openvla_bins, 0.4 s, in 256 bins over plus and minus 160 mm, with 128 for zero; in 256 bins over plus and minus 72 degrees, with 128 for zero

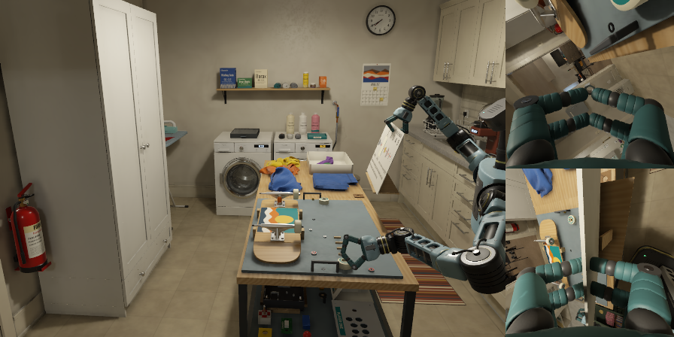R 681 -170 1833, -42 85 32, 89 45 -5, 0, tips 19 -7 107, 19 5 107, -19 6 107, -19 -7 108. L 295 294 1281, -93 26 24, 19 94 -28, 3, tips 19 9 109, 19 -10 109, -19 -6 108, -19 6 108. Base. Camera 738, -1 -96 -26

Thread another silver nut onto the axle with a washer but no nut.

128 128 128 128 128 128 0 128 128 128 128 128 128 128 128 128 128 128 128 117 124 114 139 113 133 0 128 128 128 128 128 128 128 128 128 128 128 128 128 128 128
